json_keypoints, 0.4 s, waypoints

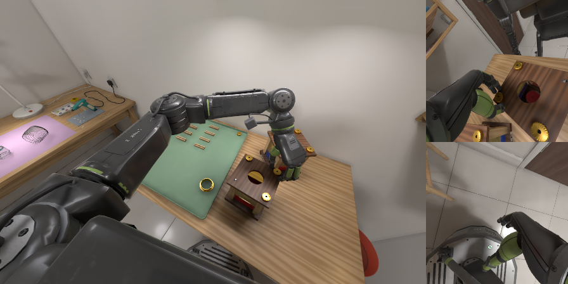R -63 -312 445, 37 52 -77, -37 -67 -64, 96, tips 15 -12 123, 21 106 124, 4 106 125, -13 107 122, -28 104 102. L 391 -98 1015, -1 0 -100, 71 71 0, 30, tips 15 -24 124, 24 -70 125, 6 -69 125, -10 -40 63, -22 -40 57. Base. Head 19 48. Camera 95 23 1424, 63 22 -74, 32 -95 0
{"right": {"points": [-107.9, -374.9, 536.6, -41.5, -273.3, 481.6, -85.0, -351.2, 407.4], "thumb": [15.0, -12.0, 123.1], "index": [21.1, 105.7, 124.2], "middle": [4.0, 106.4, 125.3], "ring": [-12.5, 106.7, 121.6], "little": [-28.1, 104.4, 102.2]}, "left": {"points": [392.4, -98.1, 1135.1, 409.1, -79.7, 1015.0, 373.5, -115.3, 1015.2], "thumb": [15.0, -24.5, 124.1], "index": [23.9, -70.1, 125.5], "middle": [6.0, -69.5, 124.9], "ring": [-10.0, -40.3, 63.4], "little": [-21.7, -39.9, 56.5]}, "base": [0.0, 0.0, 0.000], "head": [0.329, 0.837]}

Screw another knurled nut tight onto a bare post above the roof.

{"right": {"points": [-108.0, -374.4, 536.8, -41.6, -272.8, 481.7, -85.0, -350.8, 407.7], "index": [21.1, 105.6, 124.3], "ring": [-12.6, 106.7, 121.6]}, "left": {"points": [391.0, -96.2, 1135.3, 398.4, -72.1, 1015.2, 381.9, -120.4, 1015.4], "thumb": [15.0, -23.8, 124.1], "index": [23.8, -70.2, 125.4], "middle": [6.0, -69.6, 124.9], "ring": [-9.9, -40.1, 65.7], "little": [-21.6, -39.7, 59.4]}, "base": [0.1, -0.1, 0.000]}
